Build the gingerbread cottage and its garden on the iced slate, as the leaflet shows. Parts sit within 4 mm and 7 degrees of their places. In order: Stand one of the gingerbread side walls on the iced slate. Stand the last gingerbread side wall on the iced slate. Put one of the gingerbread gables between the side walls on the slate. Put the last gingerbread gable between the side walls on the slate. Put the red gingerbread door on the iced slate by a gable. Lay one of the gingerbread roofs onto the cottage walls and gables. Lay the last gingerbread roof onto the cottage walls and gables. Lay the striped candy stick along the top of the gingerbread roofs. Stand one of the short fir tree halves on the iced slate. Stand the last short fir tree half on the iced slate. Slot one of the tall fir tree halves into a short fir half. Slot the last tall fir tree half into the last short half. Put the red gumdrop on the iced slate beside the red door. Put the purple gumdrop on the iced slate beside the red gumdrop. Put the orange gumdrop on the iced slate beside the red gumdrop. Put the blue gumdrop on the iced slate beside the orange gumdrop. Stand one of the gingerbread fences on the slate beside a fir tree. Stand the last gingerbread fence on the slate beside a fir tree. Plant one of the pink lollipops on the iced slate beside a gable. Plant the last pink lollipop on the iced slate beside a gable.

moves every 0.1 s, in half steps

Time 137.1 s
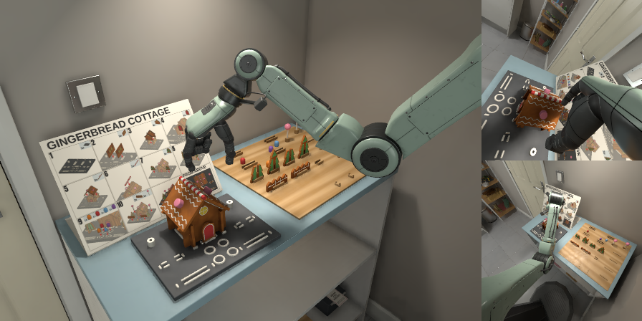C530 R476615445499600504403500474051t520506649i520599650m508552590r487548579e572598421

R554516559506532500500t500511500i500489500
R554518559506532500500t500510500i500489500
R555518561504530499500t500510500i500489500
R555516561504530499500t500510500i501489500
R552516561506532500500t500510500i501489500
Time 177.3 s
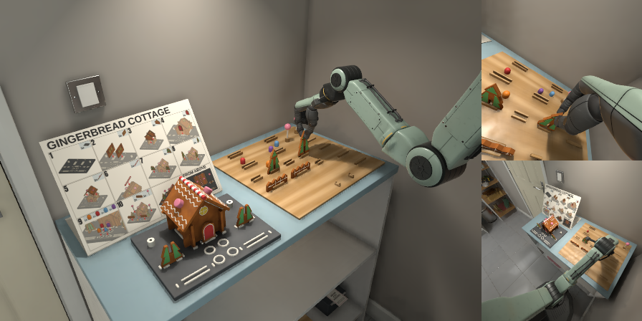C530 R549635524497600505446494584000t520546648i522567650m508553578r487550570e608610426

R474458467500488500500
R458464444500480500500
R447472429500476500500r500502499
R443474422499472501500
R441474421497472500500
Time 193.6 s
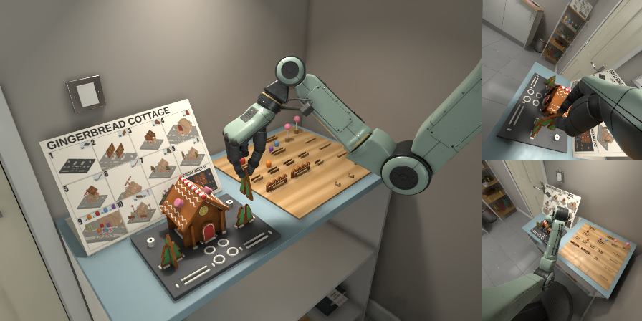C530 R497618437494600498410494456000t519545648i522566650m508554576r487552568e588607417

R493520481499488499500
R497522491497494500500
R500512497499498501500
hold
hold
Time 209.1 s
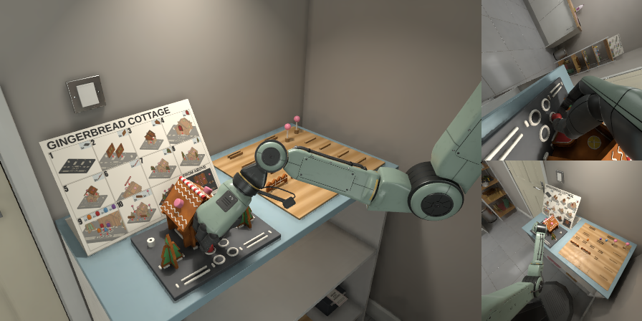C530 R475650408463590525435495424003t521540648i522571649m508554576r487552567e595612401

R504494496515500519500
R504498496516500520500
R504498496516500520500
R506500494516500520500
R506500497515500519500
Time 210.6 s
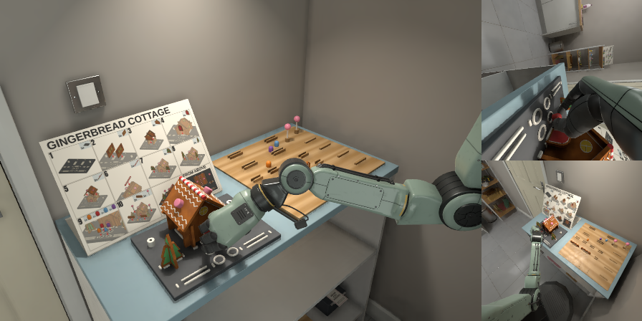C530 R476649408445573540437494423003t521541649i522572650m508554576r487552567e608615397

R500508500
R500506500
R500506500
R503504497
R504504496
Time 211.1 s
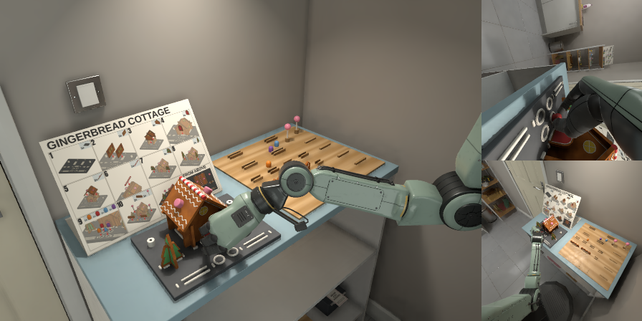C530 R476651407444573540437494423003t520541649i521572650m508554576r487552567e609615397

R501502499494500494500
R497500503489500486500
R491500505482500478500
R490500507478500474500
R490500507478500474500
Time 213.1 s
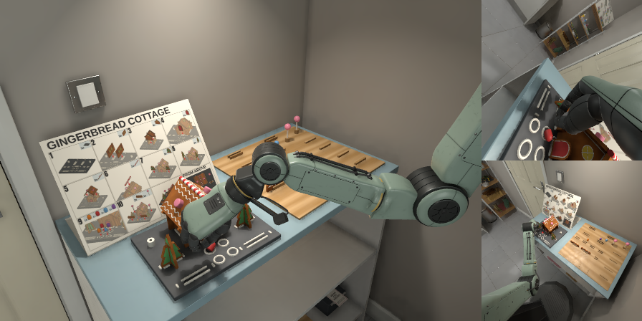C530 R471645402475591533414494450000t519547649i522566651m507553589r487548579e593612396

R501500501500500500500t500502499i500498499
R501500504500498503500t500498500i499502500
R504500507501496504500t500490500i499509500
R507498510500494506500t500484500i498516500
R507498510500494506500t500484500i498515500
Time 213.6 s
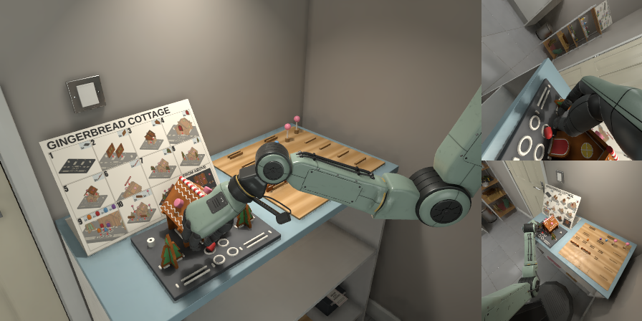C530 R472645403471590532415492448004t519540649i521573650m507553590r487548580e595612397

R507500513500494506500
R505502511500494506500
R507500510500494506500
R507500510500494506500
R505500511501494507500
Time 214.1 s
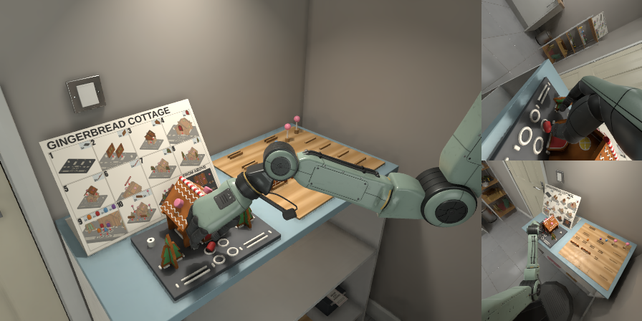C530 R473645406465588531419487443019t519529649i520582650m508553590r487548580e599613398

R505502511503494506500
R507502510501494504500
R507504510500494506500
R505506509500496506500
R504510507500496503500
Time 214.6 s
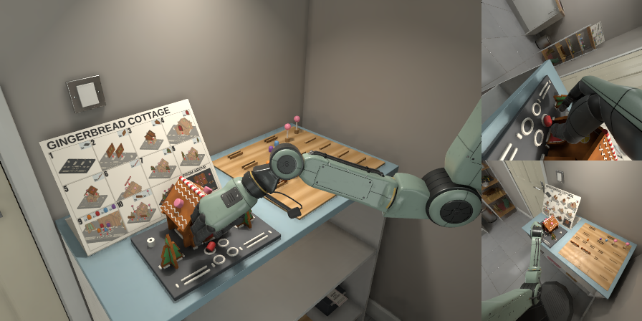C530 R475645408458586529423484438019t519529649i520582650m508553590r487548580e603614398

R503510506
R500512503
R500512500
R501512499
R501510499
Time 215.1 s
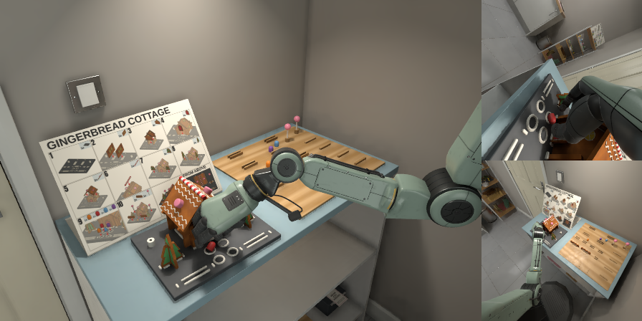C530 R475649409458586529424483438019t519529649i520582650m508553590r487548580e603614398

R500510500
R499508499
R497504497
R496500496
R496496496
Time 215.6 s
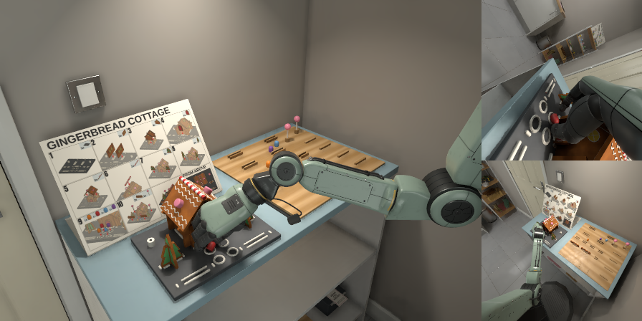C530 R475650409458586529424483438019t519529649i520582650m508553590r487548580e603614398

R496496496
R496496496
R496494496
R494494497
R494496497
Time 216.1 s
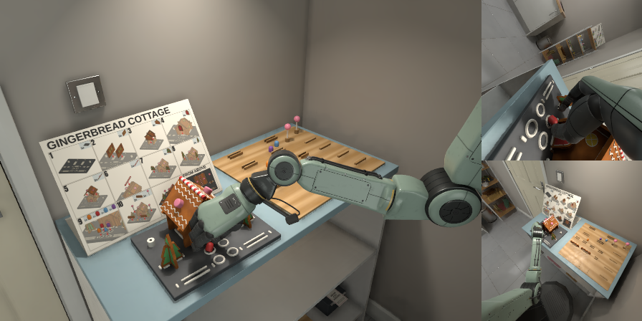C530 R473649407458586529424484438019t519529649i520582650m508553590r487548580e602614398

R499498499
R501498501
R506498506
R506498506
hold
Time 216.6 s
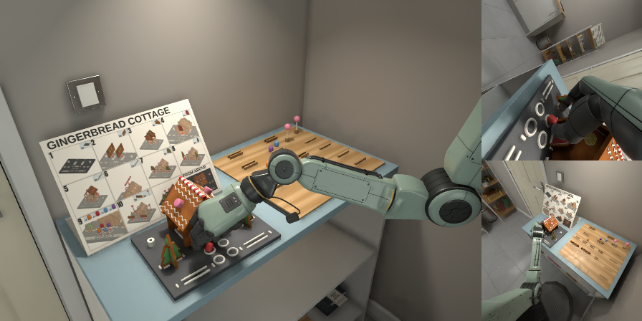C530 R474648408458586529424483438019t519529649i520582650m508553590r487548580e602614398

hold
hold
R504500502496506507500t500504500i500497500
R506500503493512513500i500496499m500500499
R508504503490516512500t501507498i501492498m500500497r500501497
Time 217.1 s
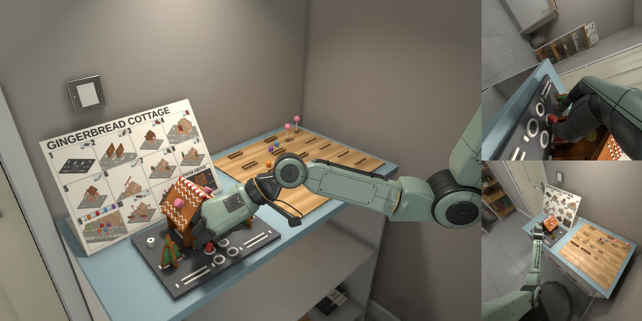C530 R474648408455585528421477443014t519533649i520579650m508553589r487548580e605615398

R506504503490516512500t500502500i500499500m501500500r500501500
R504510502491512511500t500502500i500498500r500500501
R503510500494508508500t500504499i500496499m500500499r500500499
R503508500498504504500t500499500i500501500m499500501r500499501
R501504501
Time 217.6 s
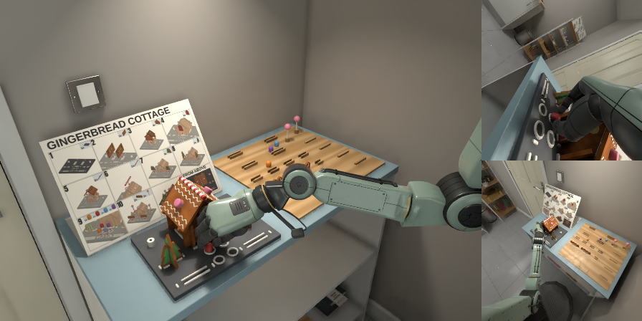C530 R475650409451583527419468451009t520536648i521576649m508553589r487548579e611616397

hold
R500502500
hold
hold
Rt500500501i500500501
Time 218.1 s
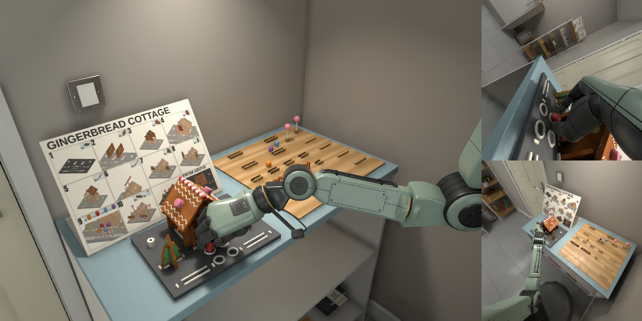C530 R475651409451583528419468451012t520534648i521578650m508553590r487548580e611616397

Rt500503501i500497501
Rt500504500i500496500
Rt500505500i501493500
Rt500505500i501493500
Rt500504500
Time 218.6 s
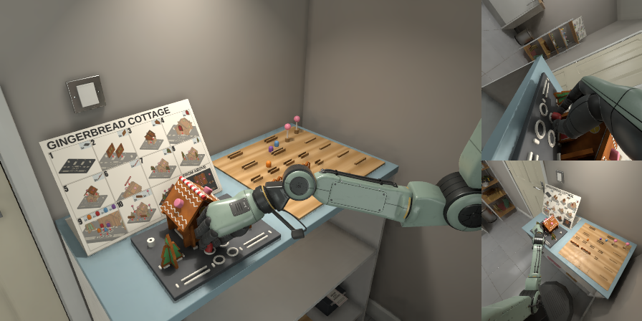C530 R475651409451583528419468451004t520539649i521572651m507553590r487548580e611616397

Rt500501499i500497499
Rt501505498i501494498m500500498r500501498
Rt501509497i501491497m501499496r500500496
hold
Rt501510498i501491497m500500496r500500496
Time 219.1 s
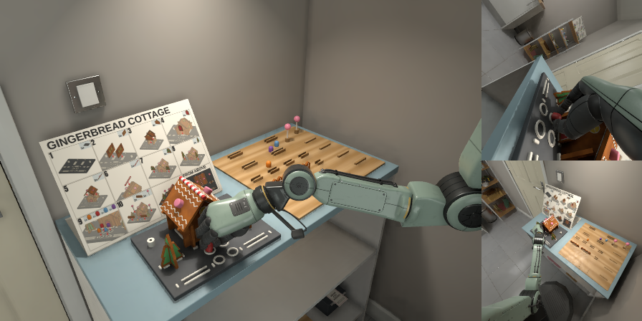C530 R475651409451583528419468451003t520539648i521571650m508552586r487548576e611616397

Rm500500496r500500497
Rm500500496r500500497
Rm500500496r500500497
hold
Rm500500496r500501497
R501498501
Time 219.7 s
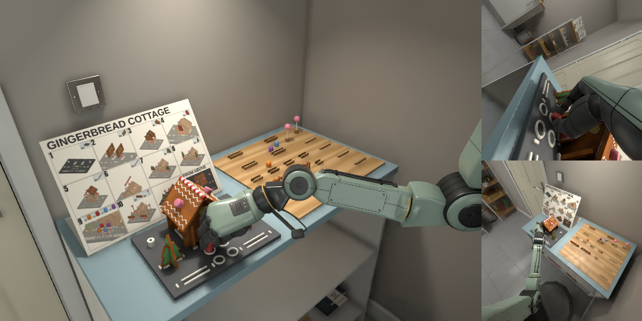C530 R475651409451583528419468451003t519539649i521570650m508553580r487549571e611616397

R503498503m500500497r500501497
R504500502503500494500m500501497r500501498
R504500502507500490500
R499500499510500485500r500502499
R494500497513500479500
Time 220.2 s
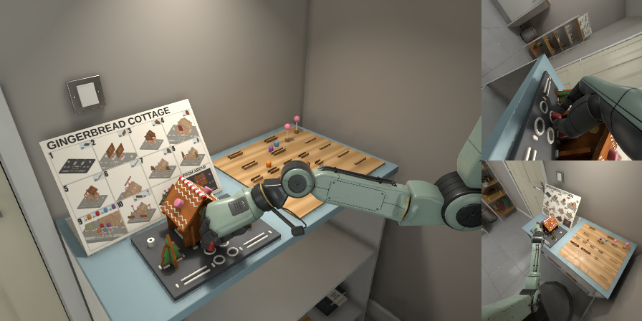C530 R476651409457584531417476450003t520540649i521571650m508553576r487550568e609615397

R493500496516500476500
R493502496518500472500
R493502493518500472500
R493502493519500474500
R493502493518500475500
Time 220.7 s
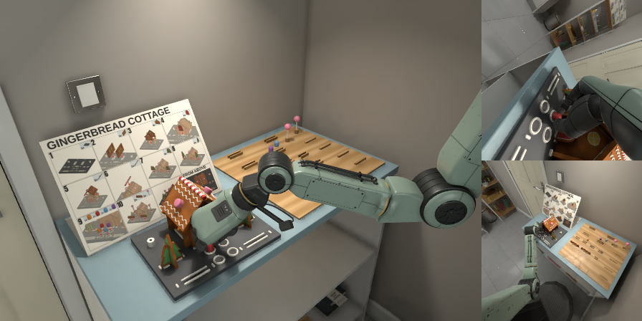C530 R475651409478586546415505448003t519540649i521571650m508553576r487552568e595612396

R493502493515500478500
R496502496509500486500
hold
hold
hold
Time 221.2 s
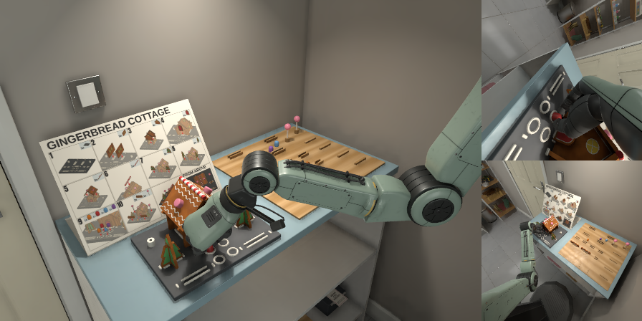C530 R474651408487584552416518449003t519540649i521571650m508553576r487552568e589610395

Rt501504499i501495499
Rt499500500i500499500
Rt500499500i500501500
hold
Rt501499500i500501500
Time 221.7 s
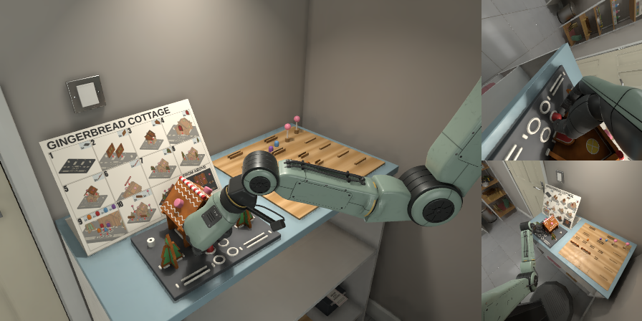C530 R474651408487585552416518449005t518538649i521573651m508553576r487552568e589610395

Ri500501500
Rt500495500i499506500m500500501r500500501
Rt500494499i499507499m500500502r500498505
Rt500496500i499505500m500499509r500499506
Rm500499506r500499506
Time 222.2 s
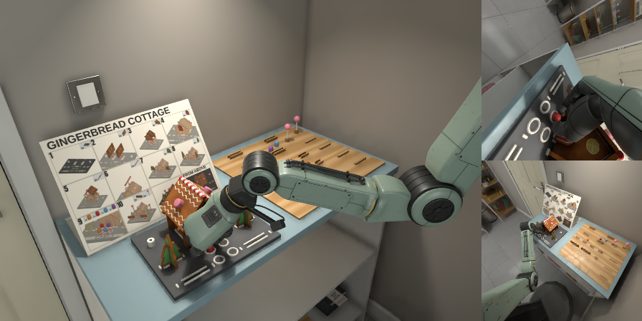C530 R474651408487585552416518449014t519533648i520579650m508553579r487550572e589610395

Rm500498506r500499506
Rt501501500m500499505r500498505
R500498500m500499504r500499504
R501494499
R503488497m500501502
